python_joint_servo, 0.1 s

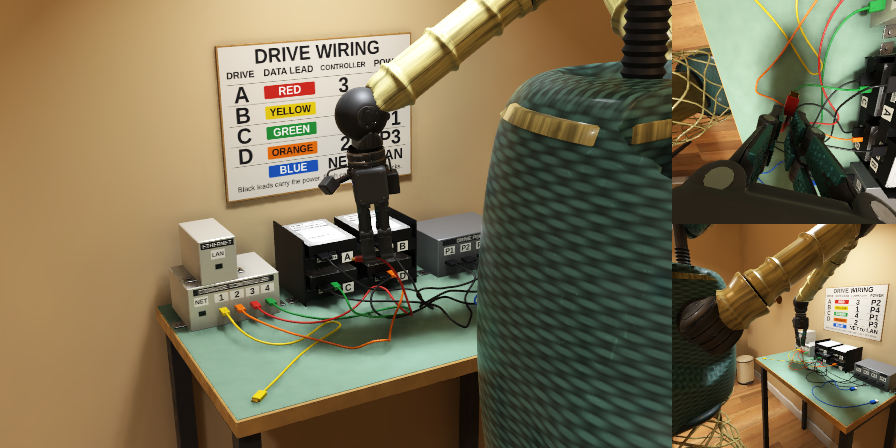R joints 132 22 49 119 -60 -61 12, 587 -32 164, -5 -8 -100, 87 -49 -1, 13. Torso joints 596. Base. Camera -493 692 619, 82 -49 -30, -52 -85 -3
arm.servo_j([2.296, 0.390, 0.847, 2.080, -1.052, -1.057, 0.209])
arm.gripper.move(0.013)
torso.move(0.596)
base.move(0.000, 0.000, 0.000)

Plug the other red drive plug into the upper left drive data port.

arm.servo_j([2.299, 0.366, 0.803, 2.006, -0.978, -1.046, 0.427])
arm.gripper.move(0.007)
